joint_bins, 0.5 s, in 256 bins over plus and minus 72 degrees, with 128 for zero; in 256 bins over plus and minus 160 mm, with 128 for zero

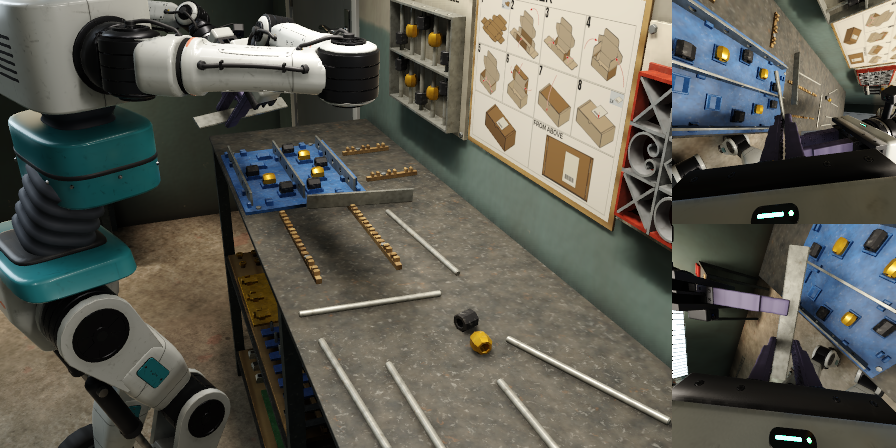R joints 86 53 -87 129 -78 48 71, 344 -6 172, 0 71 -70, 0 -70 -71, 29. L joints 90 51 -94 115 -60 43 49, 410 11 174, -1 -78 -63, 1 -63 78, 5. Torso joints 333. Base. Camera -365 -1151 552, 59 68 -43, 75 -67 -2

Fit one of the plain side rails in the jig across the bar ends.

128 128 128 128 128 127 128 100 128 128 128 128 128 128 128 0 128 128 128 128
